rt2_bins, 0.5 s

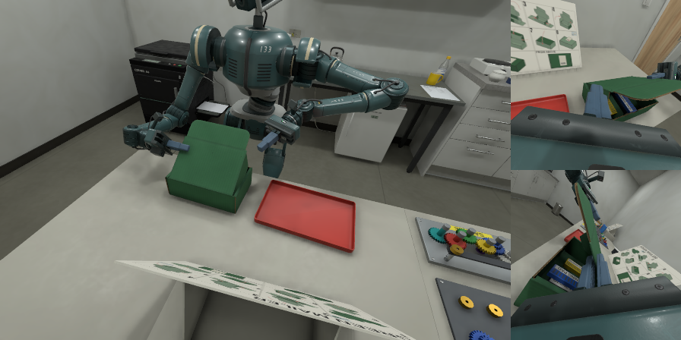R 483 -92 940, 1 100 0, 59 0 81, 6. L 447 155 987, 84 -45 -31, -48 -88 -1, 0. Base. Camera 1040 290 1387, -75 -19 -63, -29 95 6

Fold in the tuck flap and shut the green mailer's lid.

0 127 128 126 128 122 128 255 122 128 138 143 160 76 254 128 128 128
